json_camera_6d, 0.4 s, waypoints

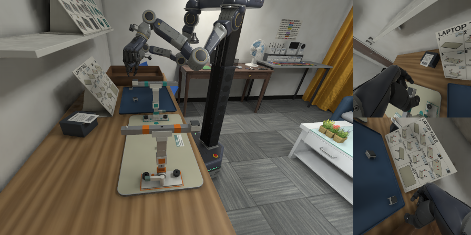R -364 -344 1298, -25 77 58, -67 30 -68, 21, tips 15 22 124, 15 72 125, 7 43 74, -10 40 66, -21 39 59. L -222 -256 809, -6 87 50, 59 -37 72, 22, tips 15 -21 124, 15 -72 125, 6 -44 74, -10 -40 66, -22 -39 59. Base. Camera 1298, 5 -86 -51
{"right": {"position": [-0.364, -0.344, 1.298], "rotation": [0.700, 0.562, -0.441, -0.668, 0.295, -0.683], "gripper": 0.021, "thumb": [0.015, 0.022, 0.124], "index": [0.015, 0.072, 0.125], "middle": [0.007, 0.043, 0.074], "ring": [-0.010, 0.040, 0.066], "little": [-0.021, 0.039, 0.059]}, "left": {"position": [-0.222, -0.256, 0.809], "rotation": [-0.805, -0.334, 0.491, 0.591, -0.373, 0.716], "gripper": 0.022, "thumb": [0.015, -0.021, 0.124], "index": [0.015, -0.072, 0.125], "middle": [0.006, -0.044, 0.074], "ring": [-0.010, -0.040, 0.066], "little": [-0.022, -0.039, 0.059]}, "base": [0.000, 0.000, 0.000]}

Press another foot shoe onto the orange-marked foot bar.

{"right": {"position": [-0.368, -0.320, 1.283], "rotation": [0.903, 0.418, -0.097, -0.297, 0.445, -0.845], "gripper": 0.021, "thumb": [0.015, 0.022, 0.124], "index": [0.015, 0.072, 0.125], "middle": [0.006, 0.043, 0.074], "ring": [-0.010, 0.040, 0.066], "little": [-0.021, 0.039, 0.059]}, "left": {"position": [-0.246, -0.258, 0.907], "rotation": [-0.710, -0.385, 0.590, 0.702, -0.321, 0.636], "gripper": 0.022, "thumb": [0.015, -0.021, 0.124], "index": [0.015, -0.073, 0.125], "middle": [0.006, -0.044, 0.074], "ring": [-0.010, -0.040, 0.066], "little": [-0.022, -0.039, 0.059]}, "base": [0.000, 0.000, 0.000]}
